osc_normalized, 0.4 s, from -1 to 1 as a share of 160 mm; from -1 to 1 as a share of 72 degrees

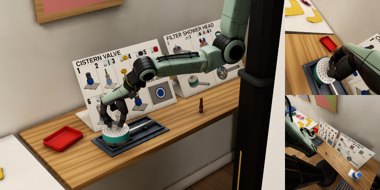R 185 491 89, 0 0 -100, 73 68 0, 21, tips 19 35 149, 30 75 150, 8 73 149, -13 52 67. Base. Camera -1078 979 908, 80 -38 -46, -45 -89 -4

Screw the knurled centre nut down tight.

[0.000, 0.000, 0.000, 0.002, 0.003, -0.010, 0.92, 0.010, 0.075, -0.032, -0.001, -0.039, -0.006, -0.006, -0.035, -0.013, 0.000, -0.007, 0.006, 0.000, 0.000, 0.000]
